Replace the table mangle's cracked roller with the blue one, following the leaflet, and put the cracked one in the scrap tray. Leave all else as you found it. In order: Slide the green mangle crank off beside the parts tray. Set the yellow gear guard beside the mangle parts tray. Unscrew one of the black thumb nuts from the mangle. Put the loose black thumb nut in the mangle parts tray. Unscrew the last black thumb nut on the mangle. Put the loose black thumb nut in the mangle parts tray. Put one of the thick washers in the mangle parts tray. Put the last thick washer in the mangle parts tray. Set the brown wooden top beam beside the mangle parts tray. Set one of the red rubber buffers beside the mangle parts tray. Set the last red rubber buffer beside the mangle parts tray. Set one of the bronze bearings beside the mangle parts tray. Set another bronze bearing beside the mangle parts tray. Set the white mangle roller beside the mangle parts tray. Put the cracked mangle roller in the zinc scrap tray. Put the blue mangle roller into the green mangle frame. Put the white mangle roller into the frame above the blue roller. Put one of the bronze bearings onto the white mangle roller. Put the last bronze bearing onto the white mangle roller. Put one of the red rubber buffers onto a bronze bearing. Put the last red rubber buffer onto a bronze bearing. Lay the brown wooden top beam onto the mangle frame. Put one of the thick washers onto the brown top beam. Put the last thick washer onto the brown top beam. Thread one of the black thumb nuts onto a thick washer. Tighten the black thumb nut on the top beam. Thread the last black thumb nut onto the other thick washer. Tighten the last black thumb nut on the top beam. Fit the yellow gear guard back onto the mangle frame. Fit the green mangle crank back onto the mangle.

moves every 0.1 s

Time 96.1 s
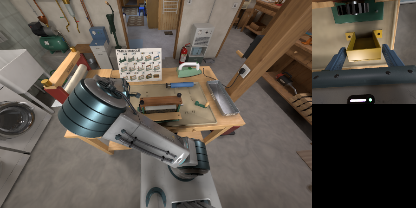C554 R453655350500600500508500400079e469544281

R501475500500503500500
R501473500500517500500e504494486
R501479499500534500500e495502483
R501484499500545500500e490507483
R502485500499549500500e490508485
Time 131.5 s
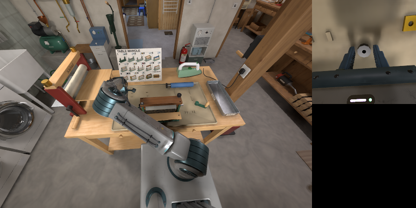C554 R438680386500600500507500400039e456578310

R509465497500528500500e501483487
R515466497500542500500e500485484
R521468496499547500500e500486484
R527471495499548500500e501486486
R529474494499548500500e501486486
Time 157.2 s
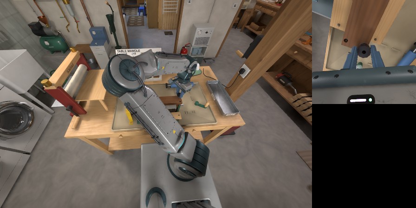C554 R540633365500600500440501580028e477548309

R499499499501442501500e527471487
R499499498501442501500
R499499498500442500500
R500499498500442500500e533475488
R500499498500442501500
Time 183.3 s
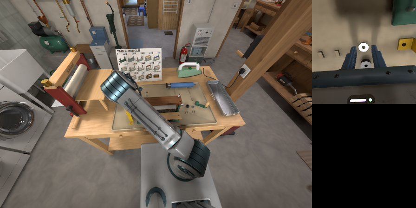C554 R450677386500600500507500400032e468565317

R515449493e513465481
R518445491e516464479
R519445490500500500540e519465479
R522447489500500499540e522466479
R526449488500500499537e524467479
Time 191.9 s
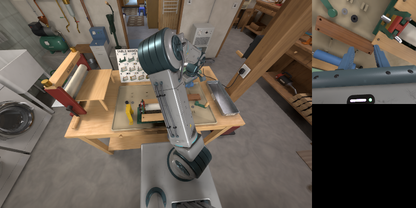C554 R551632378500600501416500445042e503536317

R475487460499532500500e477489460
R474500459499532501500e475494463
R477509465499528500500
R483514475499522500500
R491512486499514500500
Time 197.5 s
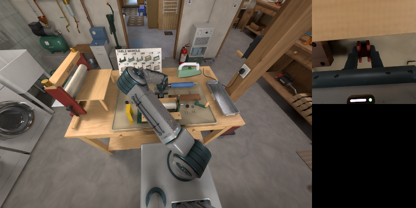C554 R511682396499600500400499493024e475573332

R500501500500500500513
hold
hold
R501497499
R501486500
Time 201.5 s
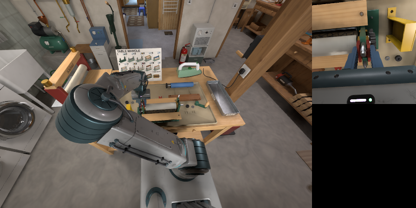C554 R478646355500600500400500493024e468545278

R500471500e508491489
R500466500e509491488
R500467499e509491489
R501472499
R501484500
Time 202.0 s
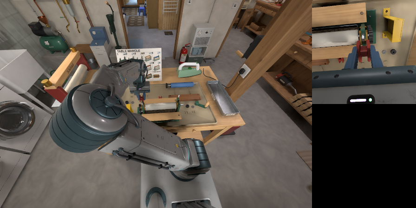C554 R478630355500600500400500493024e473540273

hold
hold
R500500500
R500499501
R501497505
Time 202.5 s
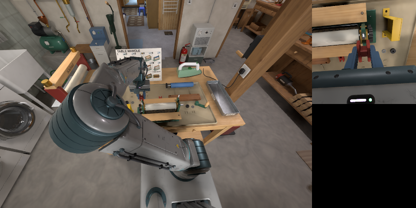C554 R478628356500600500400500493024e473540273

R502498512
R505506526
R507516538
R508528545e487522546
R508536543501500500500e487527547
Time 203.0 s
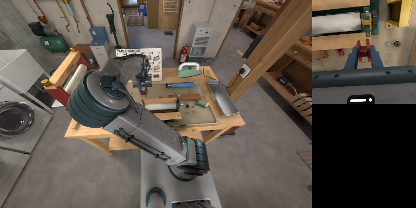C554 R480634370500600499400500493024e470545288

R507542539e489529545
R506545536e492530543
R506548532e493532540
R505551528e494534537
R504553524e496534534
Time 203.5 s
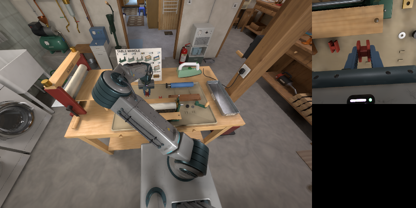C554 R484658388500600499400500493024e465562310

R503553520e497534530
R502548513e497530523
R501540506e497524515
R500527502
R500515500
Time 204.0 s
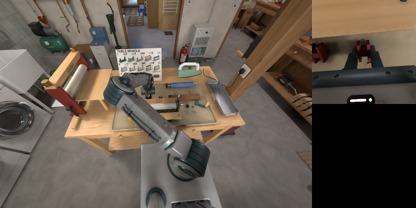C554 R485681394500600500400500493024e464576321

R500506500
hold
hold
R500502499499500500515
R500502499499500500513
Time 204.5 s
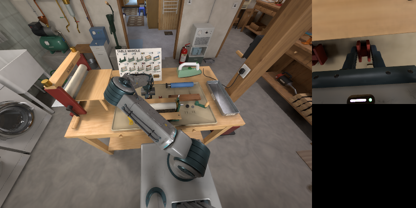C554 R485682394500600500400500493040e464577322

hold
R500499500
R500492500
R500479500
R500464499501493500500e504478489
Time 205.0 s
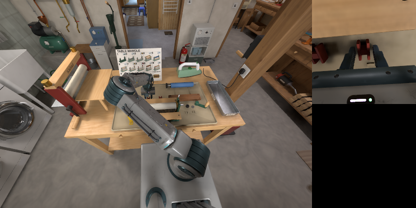C554 R485679394500600499400500493037e465574321

R500453496501481500500e507470484
R497447491500470500514e510463480
R495446484500465500500e513459475
R492448477500463500500e514458469
R490452470500463499500e516459464
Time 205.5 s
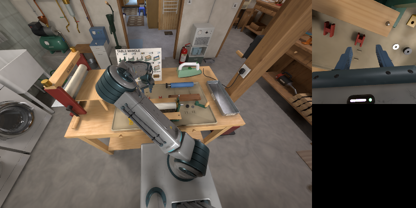C554 R482652388499600500416500445051e470555309

R487456465500463499500e518459461
R486461460500463500500e521461459
R485467457500463500500e524464459
R483474454500464499500e526469460
R483484456499467499500e524475467
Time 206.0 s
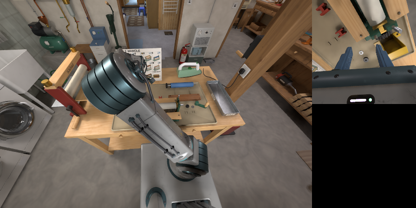C554 R475633367500600501469501405051e482535288

R486496463499473500500e519483477
R491508475500479500500e511492488
R495517485500483500500e503499498
R497516493500488500500
R499509498500494500500
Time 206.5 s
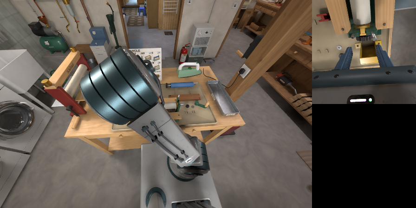C554 R470637355500600500506500400051e487531282

hold
hold
hold
R506507500499501500500
R511515501
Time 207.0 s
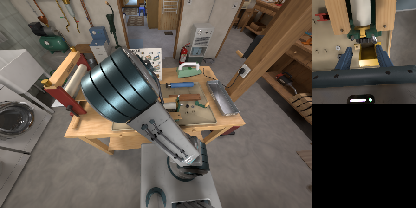C554 R472639355500600500507500400051e487531283

R509523501500501500500
R504526501
R501523500
R500517500
R500508500
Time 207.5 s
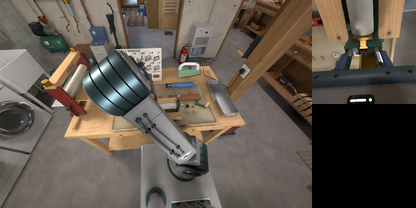C554 R473650355500600500506500400051e483534288

hold
R501500500
R501500500500500500460
R501500500500501500460
R501500500500501500460e496502498
R501500499500500500490
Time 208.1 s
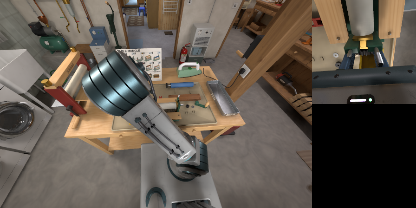C554 R473650355500600500506500400039e482535287

R501499499500500500490
R500491500500500500490
R500481500
R501471500
R501467500
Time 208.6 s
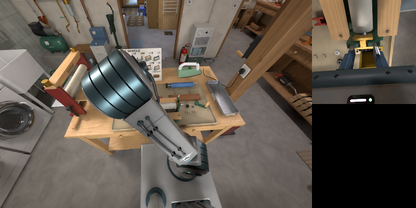C554 R473644355500600500506500400039e485532285

R501465500e515489487
R501464500
R500468499
R500474500
R500485500
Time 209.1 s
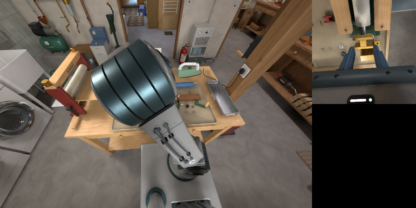C554 R473627355500600500506500400039e494527279

hold
hold
hold
R499496503
R497494508
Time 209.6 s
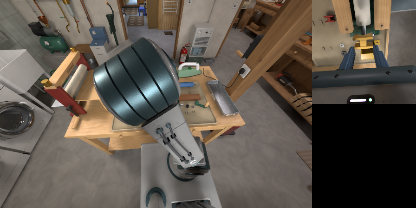C554 R473625356500600500506500400039e494527279

R494499518
R490508528e474517520
R487520535e467525529
R485528538e468528534
R487534537e472530536
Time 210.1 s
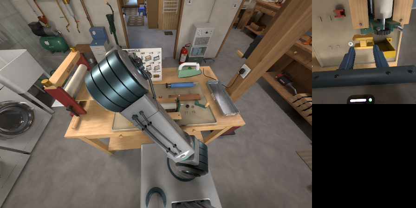C554 R467633371500600499506499400039e482536291

R488537534e476531535
R488541531e480532533
R489543528e483532531
R492545524e485532529
R493547519e487531526
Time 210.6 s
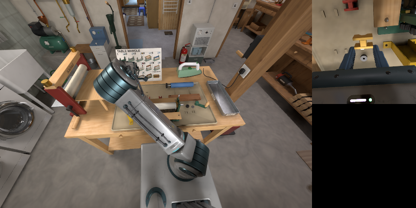C554 R462656386500600499506499400039e471553308

R494549514501499500500e488531523
R496549510e490530520
R498541505e492524515
R499531502e495518511
R500520500e497511506
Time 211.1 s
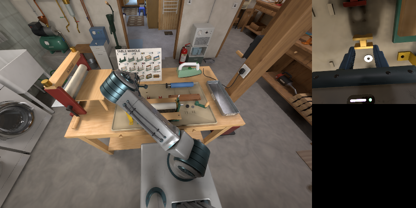C554 R460677390500600500507500400039e467567317

R500513499e498507504
R501505500e499503502
hold
hold
R501503500499500500514
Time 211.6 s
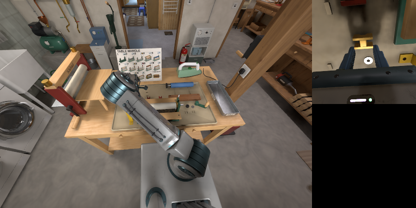C554 R460679390500600501507501400039e466568318

R501503500499500500511
hold
hold
R501492499
R501479499
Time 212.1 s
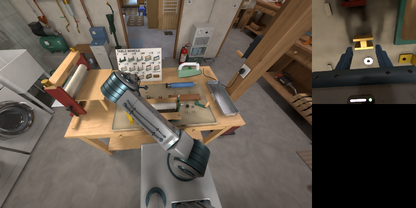C554 R461678390500600500507500400050e466568318

R505466498
R512457496e510473486
R521455493e513469484
R530457490e518466483
R539462487500500500505e522466484
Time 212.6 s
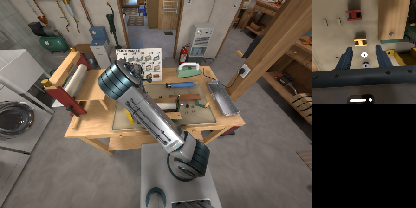C554 R471656386500600500507500400053e473554311

R545467485e524468485
R547472484500500500497e525470486
R549475484e526473487
R550478483
R551480483
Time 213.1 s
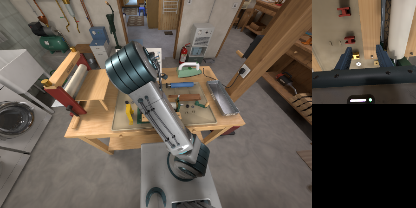C554 R496642378499600500507500400052e487538304

R551482483
R552483483e527481489
R552483482e526483488
R551483482e528484488
R552484483e530485489
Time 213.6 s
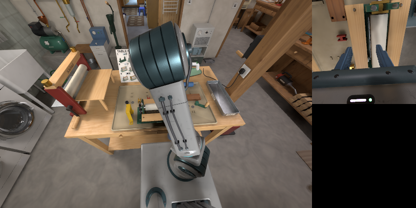C554 R522633369499600500507500400052e502527297

R553485483e530486489
R549487483e527489490
R544491485
R535499488
R525509492
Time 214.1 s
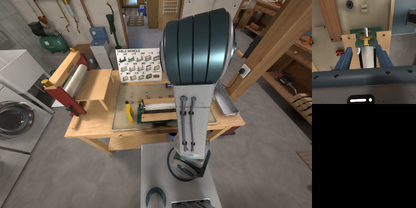C554 R544629361499600500507500400052e515522293

R514518495
R507523498
R503520500
R501510500
hold
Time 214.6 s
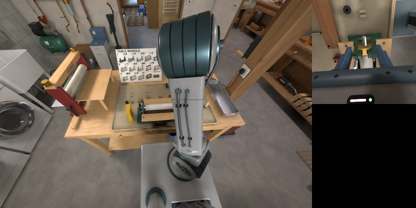C554 R548638360500600500507500400052e514524299

hold
R500500500
R497504500
R490511499500501499500
R489519499e488507510
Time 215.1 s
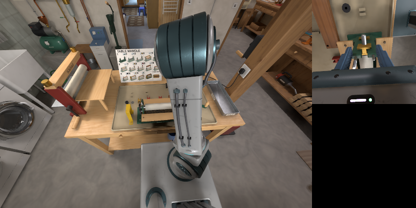C554 R545641360500600500506500400052e513525300

R493525500500501500500e488510517
R498526500
R500521500
R500513500
R500506500
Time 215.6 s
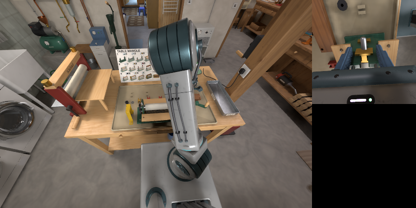C554 R544651360500600500506500400052e510529308

hold
hold
R500499500500500500460
R500499500500500500460
R500500500500500500460
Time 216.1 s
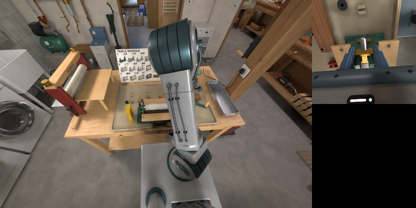C554 R544651360500600500506500400039e510529308

R500500500500500500490
R500495500500500500490
R500487500500500500490
R500477500
R500469499e504489476
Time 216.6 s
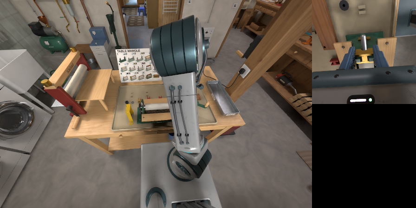C554 R544644360500600500506500400039e511527304

R500465499
R499464499
R500467500
R501471500
R501479500e507495487
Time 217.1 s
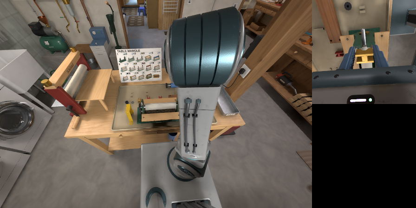C554 R544629360500600500506500400039e517521291

R500490500e501498495
hold
hold
hold
R504497497
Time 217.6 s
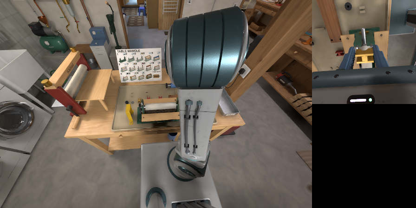C554 R544626360500600500506500400039e517521290

R510497495
R519505491
R526517488
R528531487
R528542487
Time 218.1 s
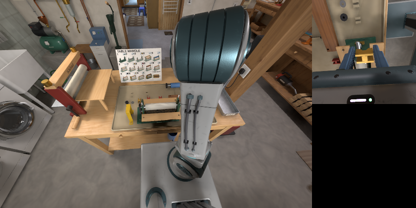C554 R555635354500600500506500400039e520521293

R526548489
R524549490e502517545
R523549490501499499500e508519545
R522549490e519519543
R521549490e535518538
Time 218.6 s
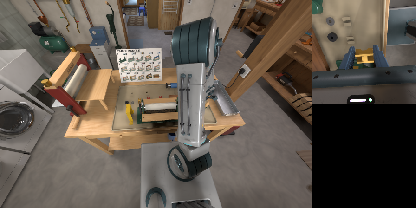C554 R568661349500600500507500400039e523530316

R519548490500500500500e548517532
R513541494e548515523
R507532497e541513516
R502522499e529510509
R500513500e518506505
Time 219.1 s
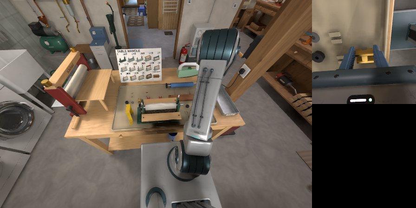C554 R572679346500600500507500400039e544538328

R500505500
R500502500
hold
hold
R500502500500500500514
R500502500500500500511
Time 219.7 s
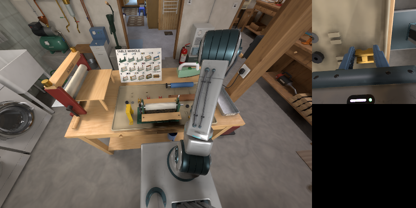C554 R572680346500600500507500400052e546538329

hold
hold
R500493500
R499481501e493487484
R496467501e487479472
